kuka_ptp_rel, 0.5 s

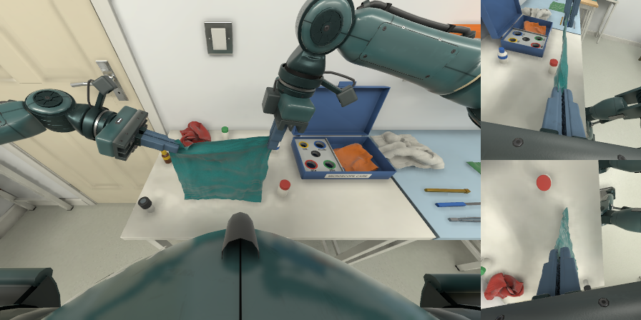R joints 99 35 -78 112 105 -93 -10, 380 -72 245, -1 16 -99, -100 -1 1, 2. L joints 105 76 -109 118 153 -50 104, 377 151 237, 0 -91 -42, -100 1 0, 2. Torso joints 343. Base. Head 0 48. Camera 108 0 489, 67 0 -74, 0 -100 0

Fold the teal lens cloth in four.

R: PTP_REL {A1 -1.54, A2 -3.60, A3 -4.99, A4 -8.00, A5 -4.65, A6 0.76, A7 -5.63}
R: GRIP(0.0)
L: PTP_REL {A1 -3.43, A2 -7.49, A3 -0.80, A4 -9.18, A5 -0.06, A6 -0.50, A7 -3.74}
L: GRIP(0.8)
